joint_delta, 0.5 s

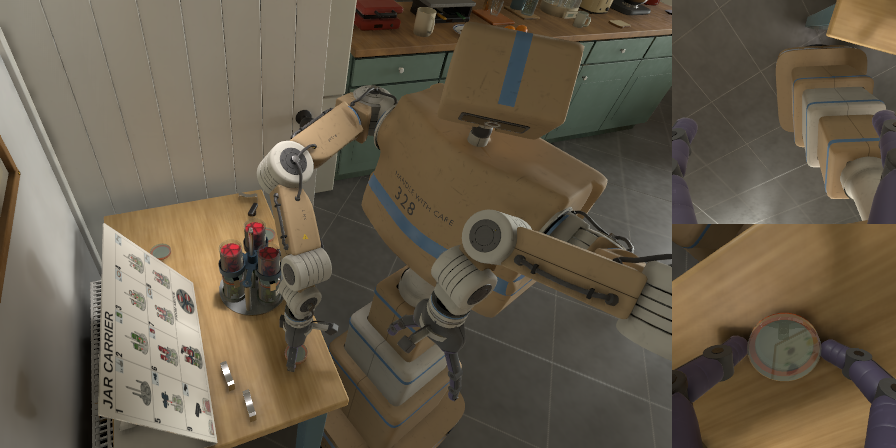R joints 91 -8 -124 74 -57 9 134, 378 -53 17, -1 0 -100, 75 66 0, 52, tips 0 -35 146, 0 35 146. L joints 132 28 -107 129 -70 30 -80, 295 197 273, 0 0 -100, -1 -100 0, 126, tips 0 75 146, 0 -74 147. Torso joints 531. Base. Camera 699 348 955, -50 -51 -70, -78 62 10

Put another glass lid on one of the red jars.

R517508514521488503508480t500514497i500480496
